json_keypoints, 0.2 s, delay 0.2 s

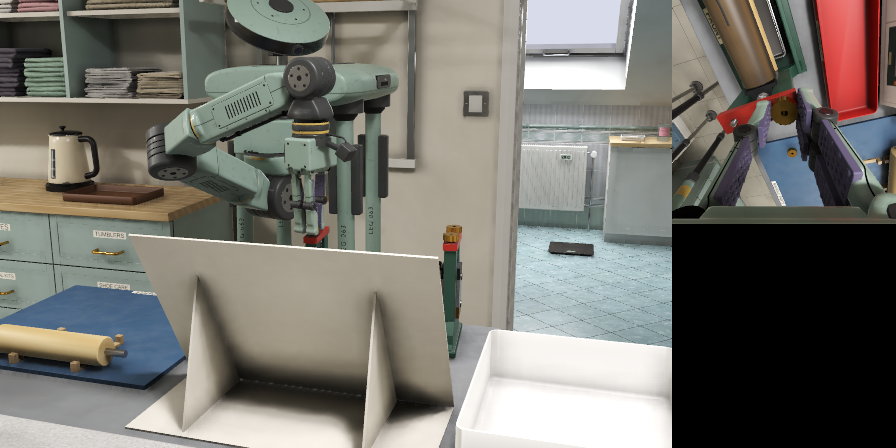R 630 259 1076, 0 0 -100, 97 -24 0, 25. Base. Camera 1814 730 1358, -92 -33 -22, -34 94 -1
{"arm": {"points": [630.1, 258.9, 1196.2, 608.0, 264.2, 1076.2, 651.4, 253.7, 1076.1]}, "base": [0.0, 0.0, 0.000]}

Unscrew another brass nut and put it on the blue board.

{"arm": {"points": [629.9, 259.0, 1196.2, 613.7, 245.7, 1076.2, 645.5, 271.9, 1076.1]}, "base": [0.0, -0.2, 0.000]}
